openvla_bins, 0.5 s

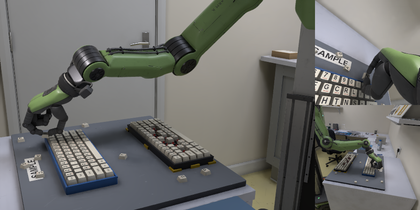R -283 77 855, -12 89 44, -99 -6 -15, 4, tips 17 32 107, 19 58 108, 6 43 68, -10 41 61. Base. Camera 364, 1 -96 -28

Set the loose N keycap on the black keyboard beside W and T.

161 124 139 128 115 135 1 128 128 128 128 128 128 128 128 128 128 128 128 128 128 128
